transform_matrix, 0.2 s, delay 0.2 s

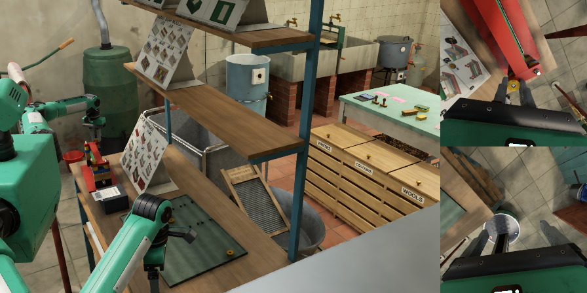R 506 -278 1186, 0 0 -100, 0 -100 0, 110. L 74 937 1024, -1 -1 -100, -96 28 0, 24. Base. Camera 621 -1097 1957, 5 90 -44, 100 -5 0
right matrix: 1.000 0.000 -0.002 0.506 0.000 -1.000 -0.001 -0.278 -0.002 0.001 -1.000 1.186; gripper: 0.110
left matrix: -0.282 -0.959 -0.008 0.074 -0.959 0.282 -0.013 0.937 0.015 0.004 -1.000 1.024; gripper: 0.024
base: 0.000 0.000 0.000

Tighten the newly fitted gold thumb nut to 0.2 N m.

right matrix: 1.000 0.000 -0.001 0.506 0.000 -1.000 0.000 -0.278 -0.001 0.000 -1.000 1.186
left matrix: -0.091 -0.996 -0.006 0.075 -0.996 0.091 -0.005 0.940 0.005 0.006 -1.000 1.024; gripper: 0.039
